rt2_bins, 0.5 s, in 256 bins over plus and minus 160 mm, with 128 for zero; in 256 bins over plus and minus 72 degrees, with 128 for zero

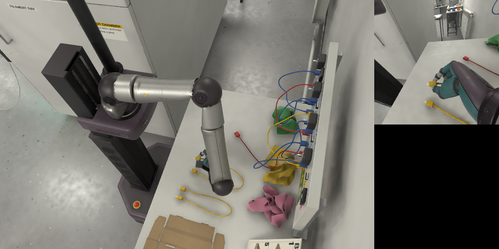R 352 -46 64, -70 9 -71, 14 99 -1, 0, tips 13 39 123, 19 59 125, 7 44 64, -10 42 57, -21 40 52. Base. Camera 635 -531 1276, -27 45 -85, 94 30 -14

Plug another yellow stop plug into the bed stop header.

0 129 128 137 128 128 117 255 128 128 128 128 128 128 128 128 128 128 129 127 128 129 127 128 128 128
